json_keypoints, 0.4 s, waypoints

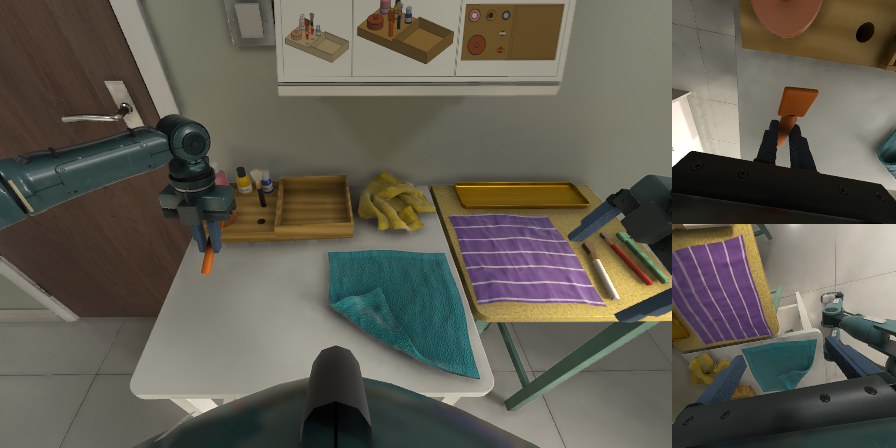R 348 -354 206, 9 17 -98, -100 0 -9, 110. L 489 241 92, -19 4 -98, -4 -100 -3, 16. Base. Head 0 46. Camera 110 0 539, 70 0 -72, 0 -100 0
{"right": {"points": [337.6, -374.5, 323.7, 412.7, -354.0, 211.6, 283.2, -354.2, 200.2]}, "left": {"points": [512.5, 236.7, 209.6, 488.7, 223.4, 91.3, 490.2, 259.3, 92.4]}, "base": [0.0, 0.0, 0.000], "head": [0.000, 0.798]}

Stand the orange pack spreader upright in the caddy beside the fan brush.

{"right": {"points": [337.8, -374.7, 323.6, 412.8, -354.1, 211.5, 283.3, -354.3, 200.1]}, "left": {"points": [504.1, 210.3, 218.7, 532.9, 202.3, 101.8, 533.0, 228.4, 102.9]}, "head": [0.000, 0.797]}
